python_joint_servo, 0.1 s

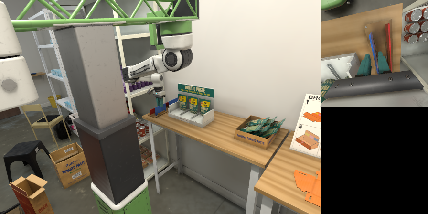R joints -98 75 103 75 -78 -73 22, 621 436 81, 0 0 -100, 5 100 0, 23. Torso joints 564. Base. Camera -354 -544 631, 65 66 -38, 68 -73 -9
arm.servo_j([-1.712, 1.301, 1.806, 1.306, -1.364, -1.277, 0.390])
arm.gripper.move(0.023)
torso.move(0.564)
base.move(0.000, 0.000, 0.000)

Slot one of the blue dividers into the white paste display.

arm.servo_j([-1.708, 1.287, 1.811, 1.292, -1.354, -1.266, 0.395])
